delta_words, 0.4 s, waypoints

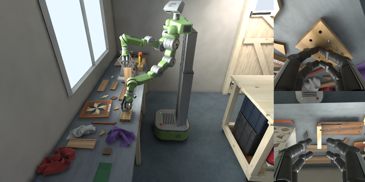R -140 611 1601, 0 100 0, -10 0 -100, 34, tips 19 -25 147, 18 25 146, -18 24 146, -18 -25 147. L -142 856 1117, -29 93 -24, 64 0 -77, 2, tips 18 8 147, 18 -10 146, -18 -6 146, -18 6 146. Base. Camera 1729, -2 51 86, 100 5 0

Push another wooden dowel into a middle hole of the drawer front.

R right 0 open 1t500500500i500500500m500500500r500500500 L up 15 tipaway 0 close 2t500496498i500506498m500503499r500497499 B500500500
